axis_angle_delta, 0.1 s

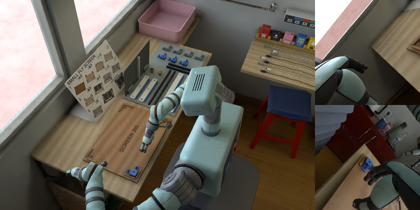R 333 -66 73, 12 1 -99, 7 100 2, 42, tips 12 12 104, 18 67 106, 3 67 105. L 516 252 130, 10 -1 -99, -99 0 -10, 81, tips 13 10 103, 18 -89 104, 3 -90 105. Base. Camera -85 700 1384, 28 -60 -75, -91 -42 0

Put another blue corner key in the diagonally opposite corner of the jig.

right position: 0.1 -5.6 0.0; rotation: -0.87 0.49 -0.06 0.8; gripper: 4.3; thumb: 0.0 0.0 0.0; index: 0.0 0.1 0.0; middle: 0.0 0.0 0.0
left position: 0.0 0.0 0.0; rotation: 0.89 0.28 0.36 0.1
base: 0.0 0.0 0.0
